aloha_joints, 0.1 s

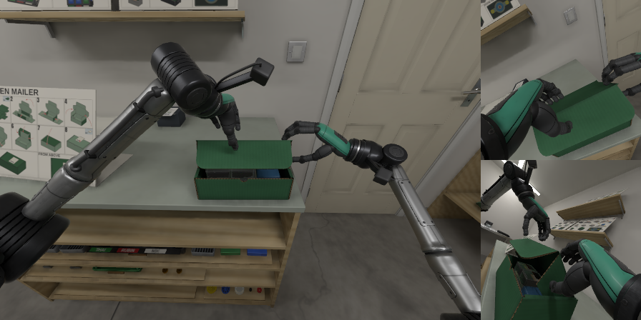R joints 42 28 -6 86 114 -63 -59, 600 -140 1007, 27 82 -51, 28 44 85, 52, tips 15 13 124, 21 80 125, 4 80 125, -12 80 122, -27 83 109. L joints 79 25 -48 110 36 -93 62, 570 13 1062, 23 -24 -94, -97 0 -24, 53, tips 15 -13 124, 21 -80 125, 4 -81 125, -12 -81 122, -28 -83 109. Torso joints 198. Base. Head 0 24. Camera 174 -1 1262, 82 0 -57, 0 -100 0
[1.374, 0.438, -0.837, 1.922, 0.635, -1.615, 1.080, 0.55, 0.015, -0.013, 0.124, 0.021, -0.080, 0.125, 0.004, -0.081, 0.125, -0.012, -0.081, 0.122, -0.028, -0.083, 0.109, 0.727, 0.485, -0.107, 1.493, 1.994, -1.108, -1.034, 0.54, 0.015, 0.013, 0.124, 0.021, 0.080, 0.125, 0.004, 0.080, 0.125, -0.012, 0.080, 0.122, -0.027, 0.083, 0.109, 0.198, 0.000, 0.000, 0.000, 0.001, 0.422]

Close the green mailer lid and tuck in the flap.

[1.320, 0.467, -0.868, 1.972, 0.557, -1.558, 1.102, 0.55, 0.015, -0.013, 0.124, 0.021, -0.080, 0.125, 0.004, -0.081, 0.125, -0.012, -0.081, 0.122, -0.028, -0.083, 0.109, 0.757, 0.528, -0.125, 1.476, 2.008, -1.117, -0.990, 0.52, 0.015, 0.014, 0.124, 0.022, 0.076, 0.126, 0.004, 0.080, 0.125, -0.012, 0.081, 0.122, -0.027, 0.082, 0.109, 0.197, 0.000, 0.000, 0.000, 0.001, 0.422]
